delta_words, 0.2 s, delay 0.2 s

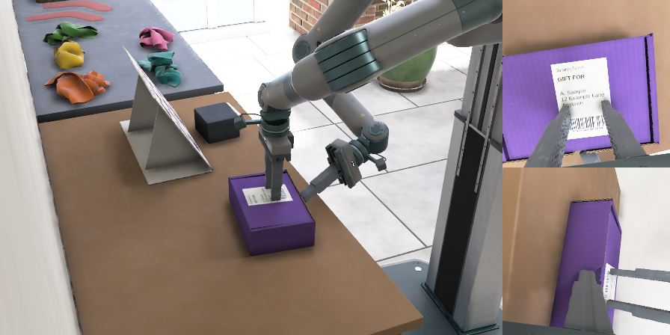R 128 902 1330, -76 36 -55, -37 -92 -9, 0. L 44 873 1316, -2 100 -1, -24 0 97, 45. Base. Camera 959, -1 52 85, 100 1 0

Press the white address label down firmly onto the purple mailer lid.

R left 3 near 1 tipaway 0 open 1 L right 36 down 5 away 9 tipright 1 B500500500
